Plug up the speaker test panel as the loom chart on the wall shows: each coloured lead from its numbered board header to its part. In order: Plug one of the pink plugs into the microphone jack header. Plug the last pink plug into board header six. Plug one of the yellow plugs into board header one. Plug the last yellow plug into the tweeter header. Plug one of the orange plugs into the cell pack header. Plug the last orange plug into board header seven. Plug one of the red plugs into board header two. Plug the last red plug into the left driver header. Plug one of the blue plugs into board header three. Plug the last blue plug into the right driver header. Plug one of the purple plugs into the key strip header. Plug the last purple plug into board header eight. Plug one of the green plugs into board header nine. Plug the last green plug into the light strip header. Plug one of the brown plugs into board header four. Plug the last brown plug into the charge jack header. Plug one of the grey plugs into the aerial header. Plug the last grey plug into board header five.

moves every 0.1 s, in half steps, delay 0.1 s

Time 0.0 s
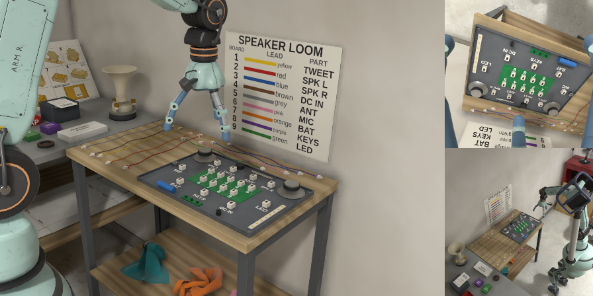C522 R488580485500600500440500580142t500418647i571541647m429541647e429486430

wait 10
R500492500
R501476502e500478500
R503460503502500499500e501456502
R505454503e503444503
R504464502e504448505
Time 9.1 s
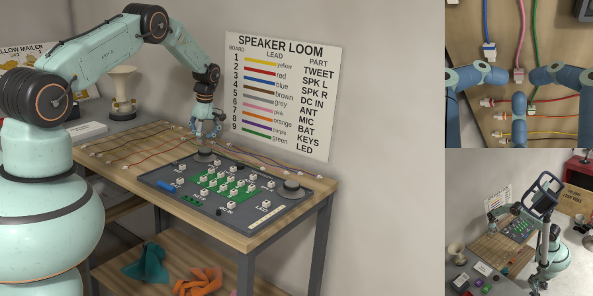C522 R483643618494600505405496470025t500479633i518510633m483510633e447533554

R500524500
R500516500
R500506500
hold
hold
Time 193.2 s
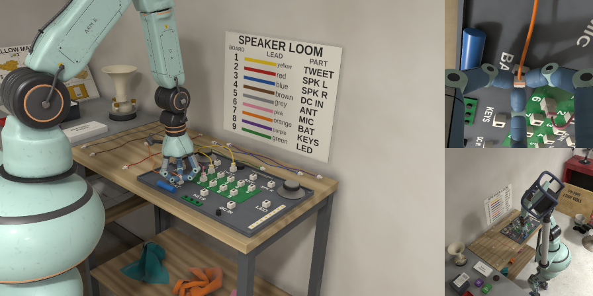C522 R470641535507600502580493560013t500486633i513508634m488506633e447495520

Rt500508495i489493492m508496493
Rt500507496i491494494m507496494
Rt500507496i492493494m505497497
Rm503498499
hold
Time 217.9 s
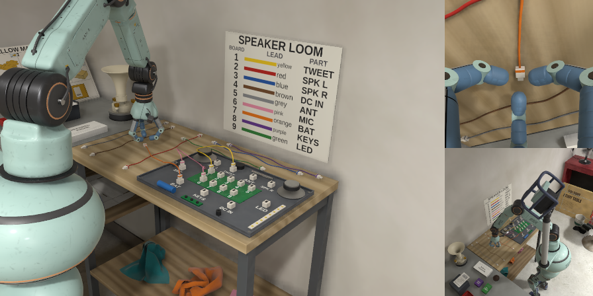C522 R433639609497600507401496516025t500479633i518510632m482510632e422509553

R497518500503492500500
R498526501500490500500
R498528501
R498522501
R500512500
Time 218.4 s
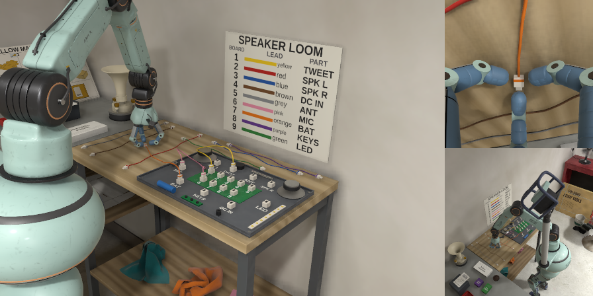C522 R432645609497600507401496510025t500479633i518510632m482510632e423513555

R500504500
R500504500
R500504500
hold
hold
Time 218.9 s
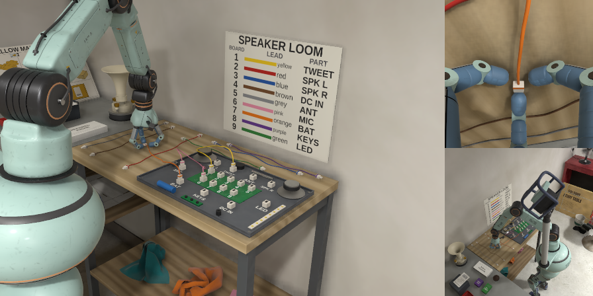C522 R432646610497600508401496510025t500479633i518510632m482510632e423513556

R500504500
Rm500501501
Rm499501502
R502502499500500500500
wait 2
Rt500505500i496498500m503498501
hold
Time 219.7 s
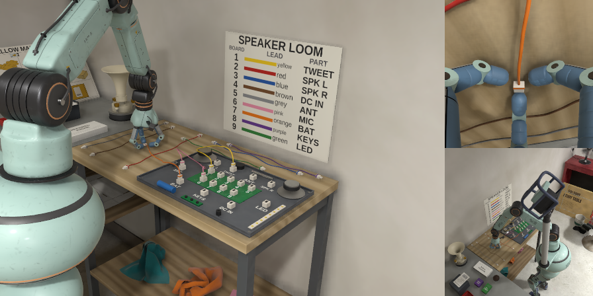C522 R432646610497600508401496510024t500480633i517509632m483510632e423513556

Rt500505500i496498500m503498501
Rt500504500i496498500m504498501
Rt500504500i496498500m503498501
Rt500504500i496498500m503498501
Rt500499500i500501500m504497501
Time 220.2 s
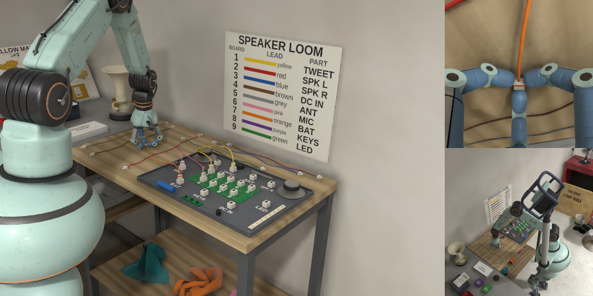C522 R432646610497600508401496510013t500486633i512507633m486508633e423513555

Ri500500499m504497500
hold
R500506497t500501499m502499500
Rt500505497i494497497m504498498
Rt500509494i489494493m509495494
Rt500511493i486492490m512493491
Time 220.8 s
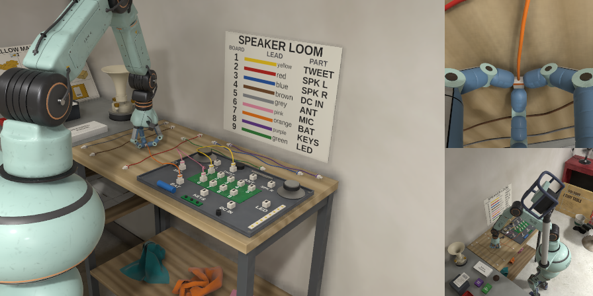C522 R432646610497600508401496510011t500486632i511507632m489507631e423513556

hold
Rm511494493
hold
hold
R503480495
R508454488500504500500
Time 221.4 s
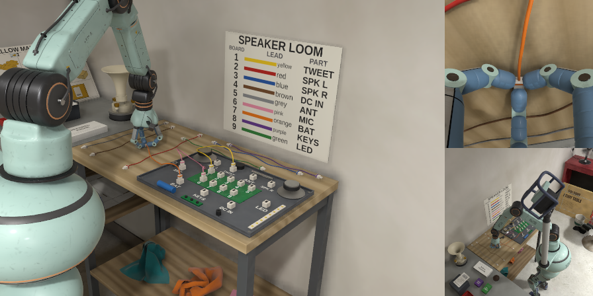C522 R432646609497600508401496510009t500487632i511507632m489506631e423512555

R517430480499522498500t500508495i490492491m509495494
R523418469496540498500t500506496i492493493m507496495
R528428462494554500500t500507495i490492492m508495494
R534440457493566501500t500508495i489491491m509495493
R539456453491570502500t500509494i488490490m511494492
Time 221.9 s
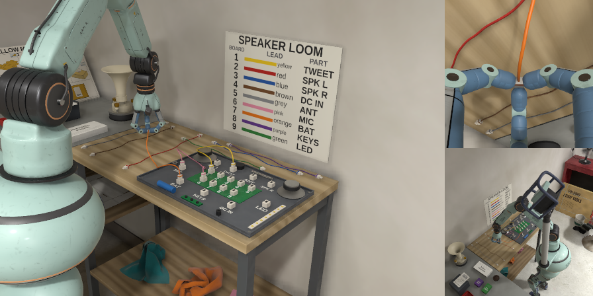C522 R438627602500600506410497543009t500487632i511507632m490506631e423498543

R543466446491572502500
R547480444493570501500
R547488441493568501500
R550494438493570504500
R550498438494570505500
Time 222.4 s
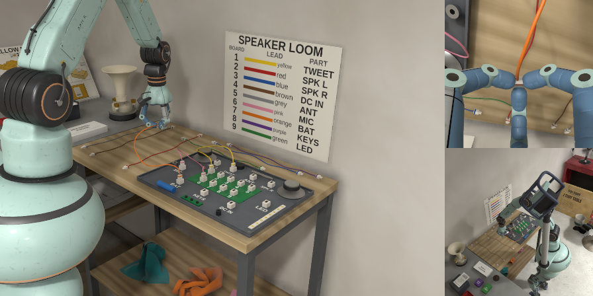C522 R451620586500600500456500590009t500487632i511507632m490506632e428492534

R550500438494570505500
R548500440495568507500
R550500438497570505500
R550500438497570505500
R550500438498570507500
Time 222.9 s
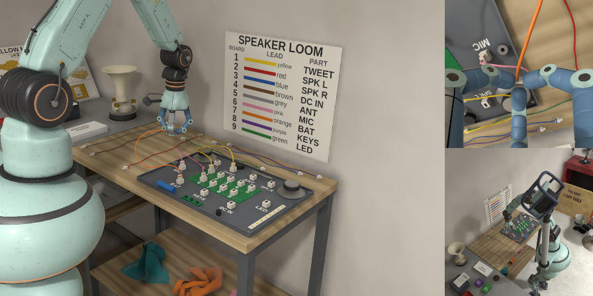C522 R464620569493600498522504598009t500487632i511507632m490506632e436491526

R550502438500568506500
R550502435500568506500
R550502435500570506500
R550504435501570507500
R548510437502566506500i488489489
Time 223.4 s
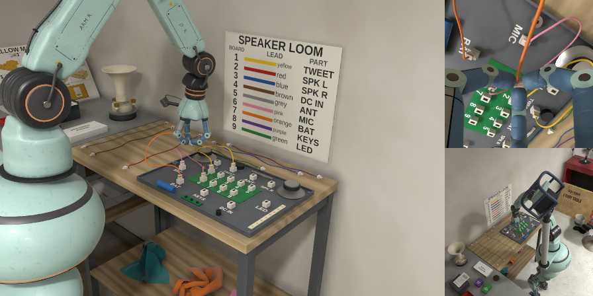C522 R478621552487599505577507563009t500487632i511507632m490506632e444490516

R552520431503556503500
R552528431501540502500
R541532446500522500500t500508496i490490491m508496494
R525530468t500506496i492491492m506497495
R509516486
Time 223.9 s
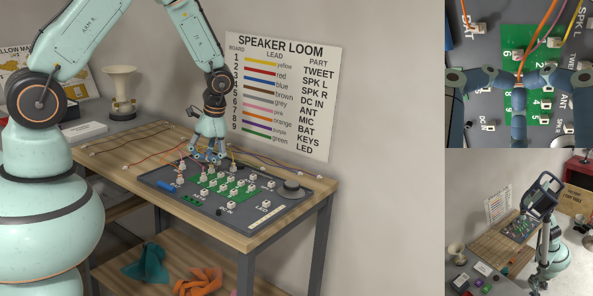C522 R490627536487598512595509529009t500487632i511507632m490506631e454494510

R503504497
R500500500
R500500500500500500500
R498502501
R498516504
R495532507501500502500
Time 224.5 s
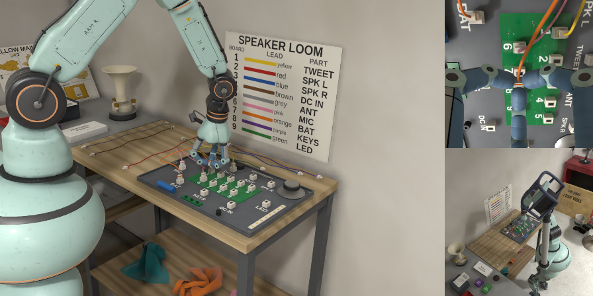C522 R491629536488599512595509529009t500487632i512506632m490506631e455495510

R495542507
R497544505501500502500
R497538503
R498532501
R503518497
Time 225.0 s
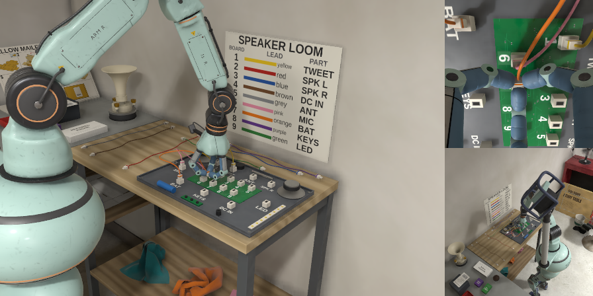C522 R490640537486598512595510529009t500487632i512506632m490506631e461502513

R506506495
R506500492t500507496i490491492
R506500492
R508500493t500508495i489491490m507497495
R509500492t500510494i487491489m508496494
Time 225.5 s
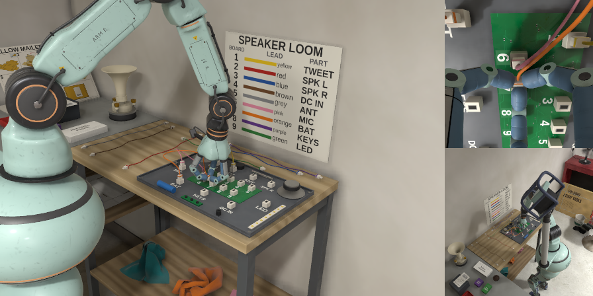C522 R491641536486598513595510529008t500486632i512505632m493505629e462503513

R508500493497500497500m506496496
R508500493493500492500m503497498
R508498493490500488500
R508496493487500485500
R508496493483500483500
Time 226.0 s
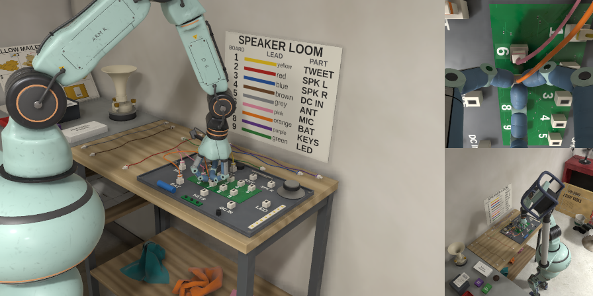C522 R492641535492599507595506529006t500485634i513505633m497502627e460502514

R508496493481500482500
R507496496486500483500t500512491i485492488m503498497
R507498496490500488500t500514491i482494488m503498498
R507498496493500492500
R506500498
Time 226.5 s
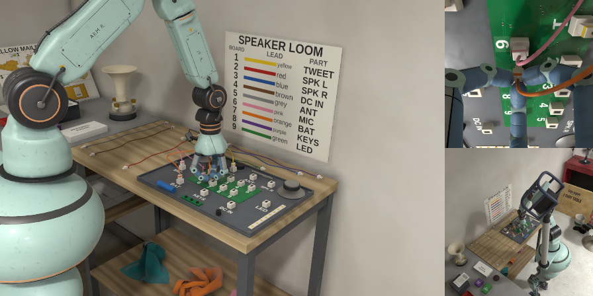C522 R493640534505600494596497529005t500485634i515505633m499500625e456500518

R503502500
R500502503
R497498503
R494496500501500502500t500511493i488488491m501498500
R499492498507500508500t500501501i501497502m492504508
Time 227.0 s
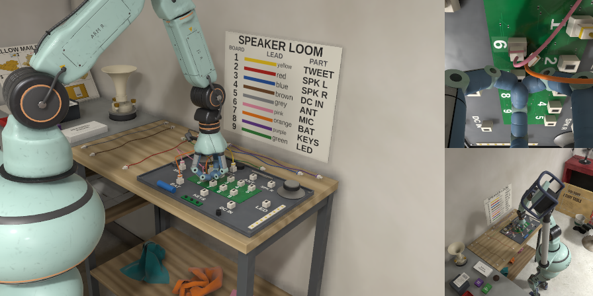C522 R493640534506600494596496529000t500490632i507508631m500501624e455500518

R502488499510500512500
R504492499509500508500
Rm494503505
R500500500
Rt500500499
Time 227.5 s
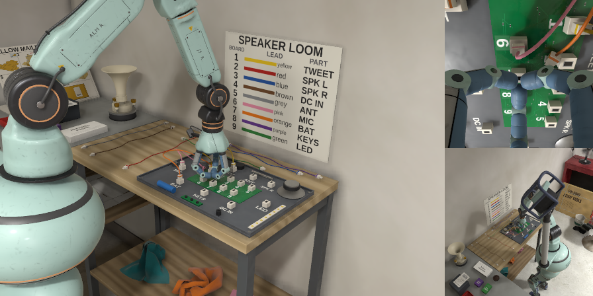C522 R493638534500600500596500529003t500490633i509506633m492505632e456499516

hold
hold
hold
hold
hold
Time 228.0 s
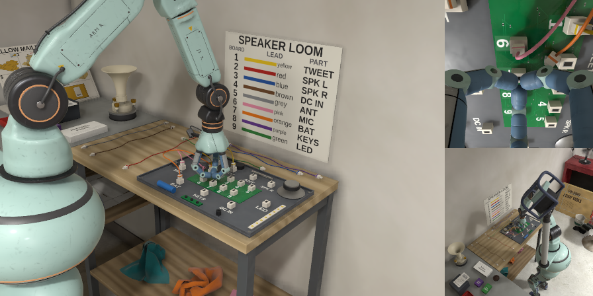C522 R493638534500600500596500529004t500490632i508506633m492505632e456499516

hold
hold
hold
hold
hold
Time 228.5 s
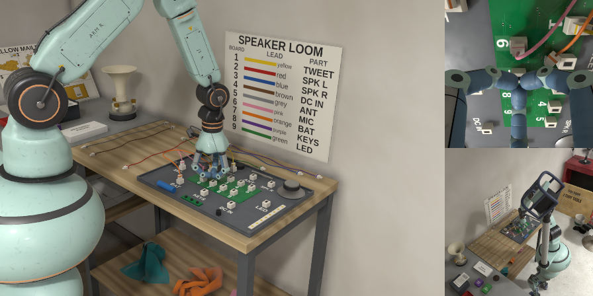C522 R493638534500600500596500529004t500490632i508506633m492505632e456499516

hold
hold
hold
hold
hold
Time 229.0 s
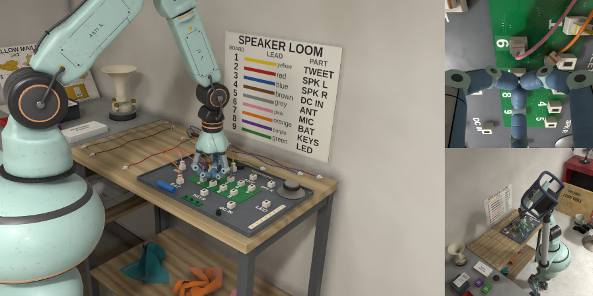C522 R493638534500600500596500529004t500490632i508506633m492505632e456499516

R500482503t500489500i509505499m491505500
R501464507499504498500
R504464523496518495500i508504500
R508474543493532495500
R511498552493532495500
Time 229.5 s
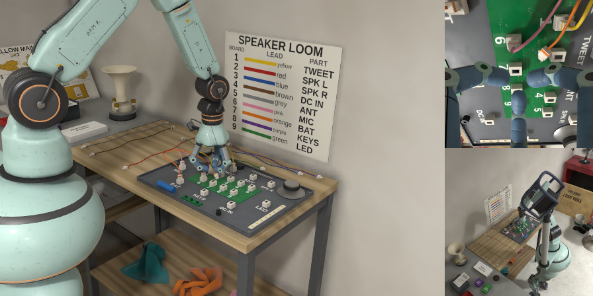C522 R493632538502600498598498520023t500480632i517510632m483510632e452496517

R511520549493528495500
R508532530495516497500
R502530511
R498520501
R500506500
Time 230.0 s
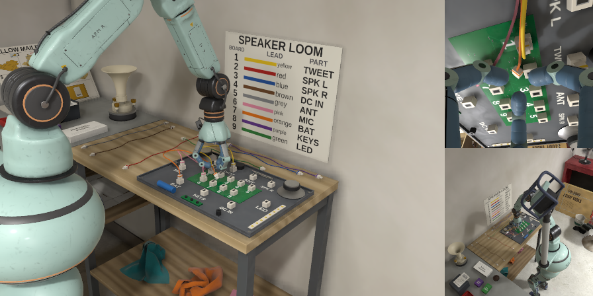C522 R495637546504600493600496504025t500479632i517510633m483510632e454502523

hold
hold
R500506497502494499500
R499518496503484500500
R498526494501482502500
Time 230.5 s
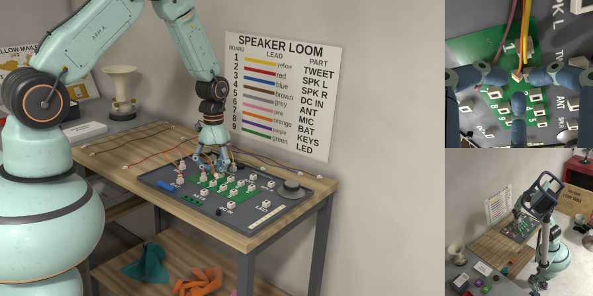C522 R495639546505600494599496510025t500479632i517510633m483510632e455503523

R499530496
R499524498
R500512500t500500501
R500506497
R500502497t500498502
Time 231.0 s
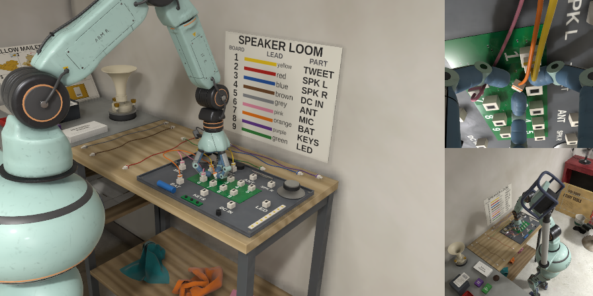C522 R495643546504600494599497513024t500481631i517510633m483510632e457506525

Rt500498502
hold
Rt500497502
hold
Rt500497502
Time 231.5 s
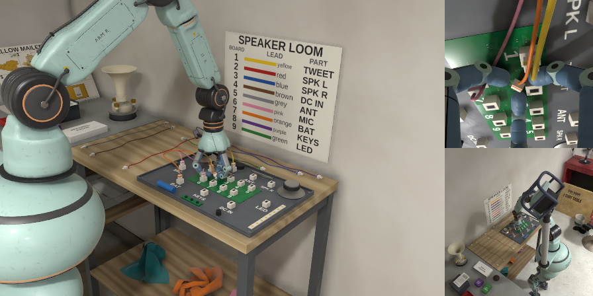C522 R495643546504600494599497513024t500480632i517510633m483510632e457506525

hold
hold
R499502496502504499500t500497502
R500500497502514499500
R499502498500518500500
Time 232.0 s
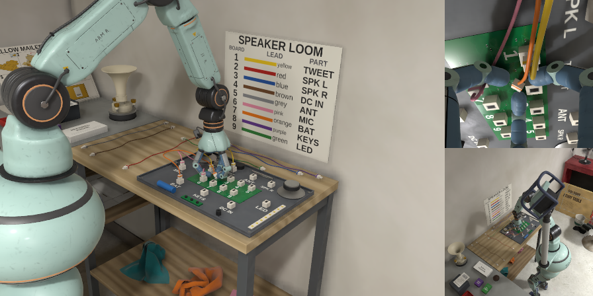C522 R495643545504600494600496508025t500479633i518510633m483510632e457506524

R499504498499514498500t500497502
R500504500499508498500t500498501
hold
R500502500
R500502500t500499500i500501500
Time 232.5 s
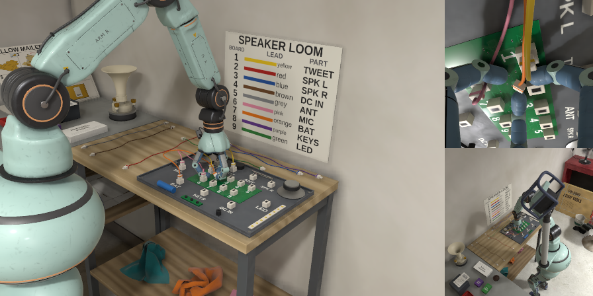C522 R495644545504600493600496501026t500478634i518510633m483510632e457506525

Rt500500501
R500504500t500501500
hold
hold
hold
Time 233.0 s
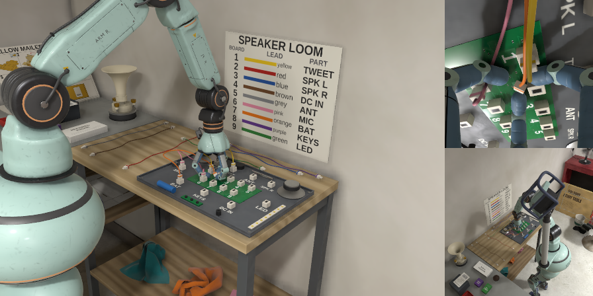C522 R495644545504600493600496501025t500479633i518510633m483510632e457506525

R501498502
R504494502i499501500
R503494500
Rt500500499
hold
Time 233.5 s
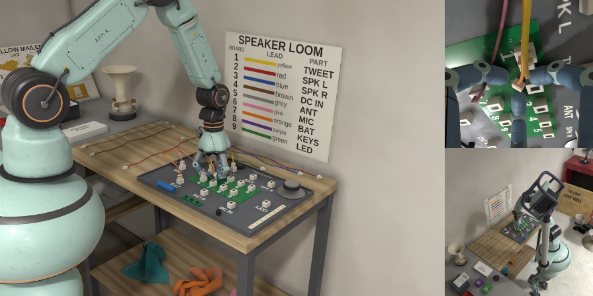C522 R495643545504600493600496501025t500479633i518510633m483510632e457506525

hold
hold
R500500500t500505500i495498499m504498500
hold
Ri495497499m504498500
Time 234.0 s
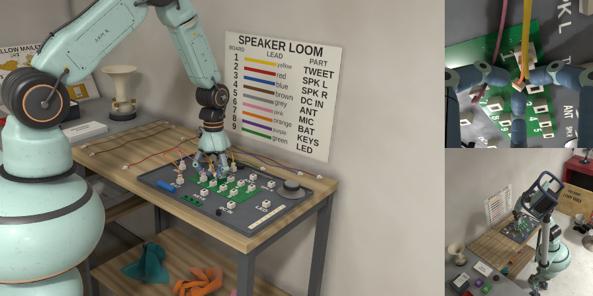C522 R495643546504600493600496501020t500483632i516509633m485509632e457506525

Rt500504500i495498500m504497500
Rt500504500i495498500m504497500
Rt500499500i498500499m501499499
Rt500504497i492497495m507496495
Rt500508495i487494491m511494492
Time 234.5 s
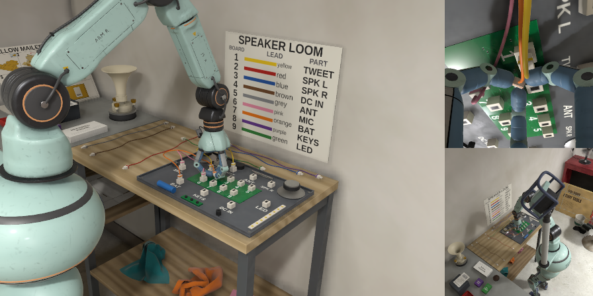C522 R495643546504600493600496501013t500485632i514507633m489506632e457506525

Rt500508496i488494493m510495494
Ri488494493
Rt500505497i489495493m507496495
hold
hold
R500484500
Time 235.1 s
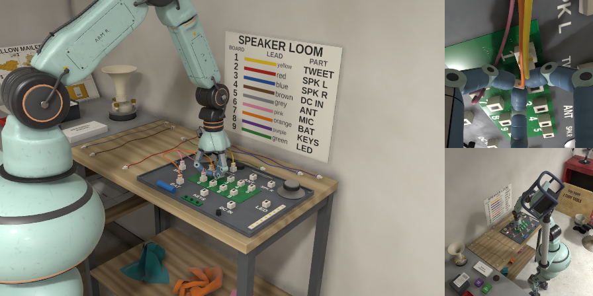C522 R495643546504600493600496501009t500487631i513506632m491505631e457506525

R500466497503498500500
R498454491507492505500
R493454482512486508500
R489464469519474516500t500505497i491494494
R486476459523466520500m507496494
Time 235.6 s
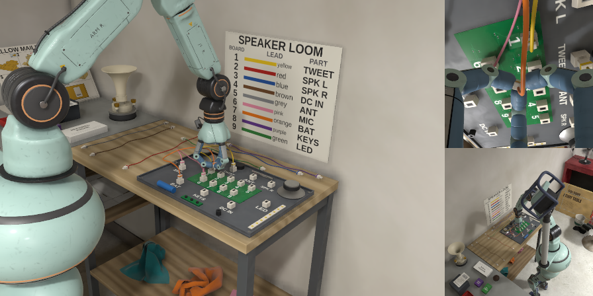C522 R494633543500600501600500510008t500488631i511507632m492505631e454497517

R487486461520470517500t500506496i490492493m509495493
R489496469513480512500t500507496i489492492m510495492
R494500484507488508500t500506496i491492493m509495493
hold
hold
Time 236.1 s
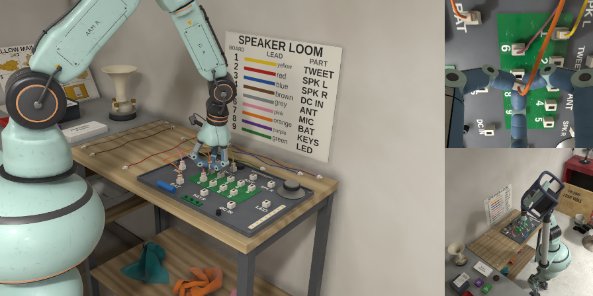C522 R491630536487598512595508530007t500488631i512506631m492505631e456496510

R497522500493500495500
R494542500489500491500
R497544503490498488500
R498538501490498488500
R502522499492500491500t500508496i489492493m510495492
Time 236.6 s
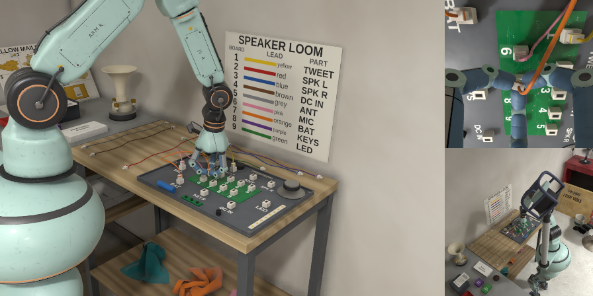C522 R491638536494600505595504530007t500487631i512506631m492505631e458500515

R505508496495500494500
R505502493496500495500
R505500493495500494500
R506500495493500492500t500508495i489491492m509495491
R509500495493500492500
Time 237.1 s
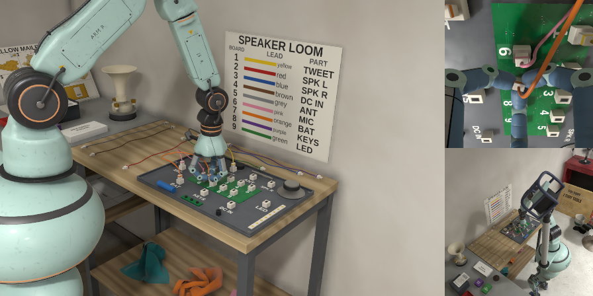C522 R491640535500600500595500530007t500487631i512506632m493504631e457501517

R509500495495500494500
R509498495496500495500
Rt500510493i486495491m506496494
hold
R500502500t500511492m505496496
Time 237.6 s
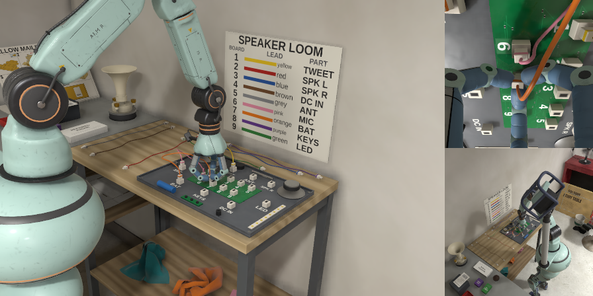C522 R492640534504600496595498530007t500486633i514503632m495503629e456500518

R497500503
R498496501
R497494500t500509493i488494492m503496497
R500490497504500505500t500508494i491495494m501497499
R503488497507500508500
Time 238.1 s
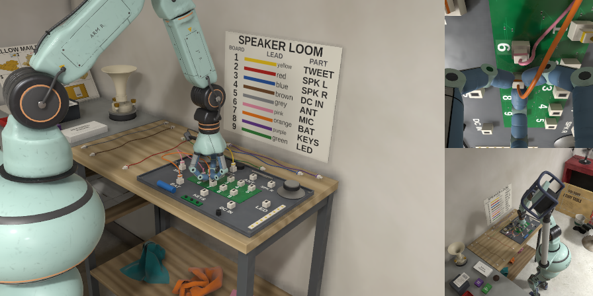C522 R492639534503600497595498530007t500486632i513505633m494504629e456499517

R506490495505500506500
R508494493
R508496493
R505500496
R503500497
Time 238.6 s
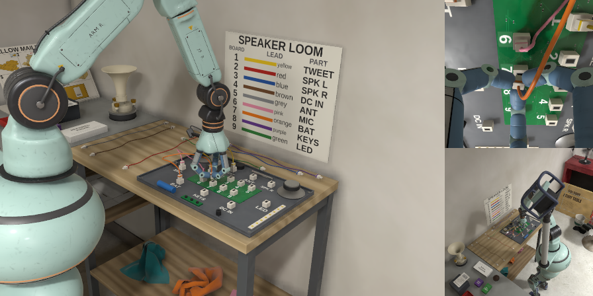C522 R493637533500600500595500530008t500487632i513505632m493503630e456499515

hold
hold
hold
R503502500505496509500t500509493i489493492m505497497
R504504499510490518500t500509492i489492491m506497496
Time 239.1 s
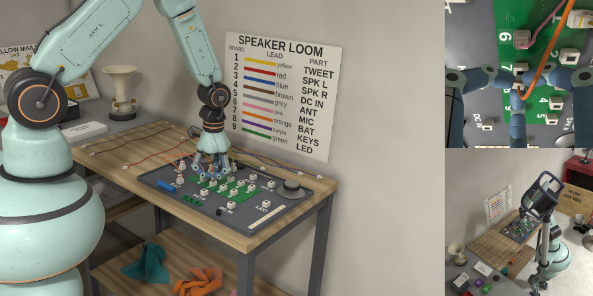C522 R493638533497600501595502532007t500487632i513505632m493503630e457499514

R507506499511488519500
R506506500511490519500
R503506500506494513500
R500506500
R500504500
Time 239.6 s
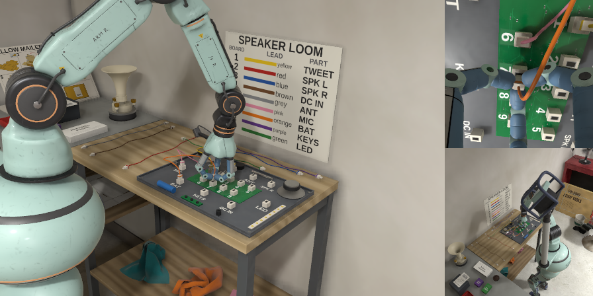C522 R494639533484598507591512539007t500487632i513505632m493503630e463504512

Rt500510492i488491491m507497496
Ri488491490m507497495
Rt500511491i487491490m508496495
hold
R500504500i487490489m508496494
R500506500t500512491i486490489m509496494
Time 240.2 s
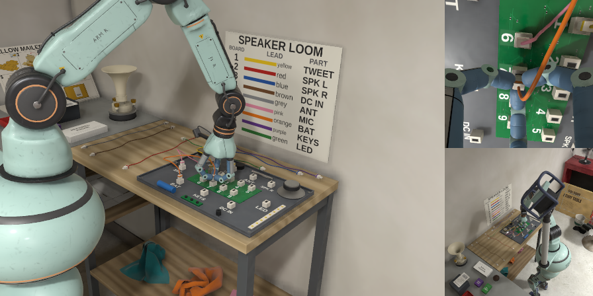C522 R494639533484598507591512539007t500487632i513505632m493503630e463504512

R500508500t500513490i485490488m509495493
R500508500t500513489i484489487m510495493
R500510500
R499512498
R500512500
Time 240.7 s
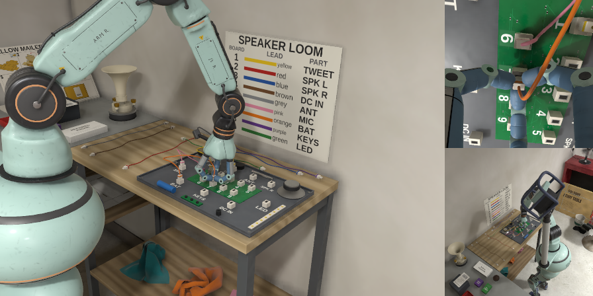C522 R494640533484598507591512539007t500487631i513505632m493504629e463504512

R501512502
R500512500
R502512499
R502510499
R500508500m508496495
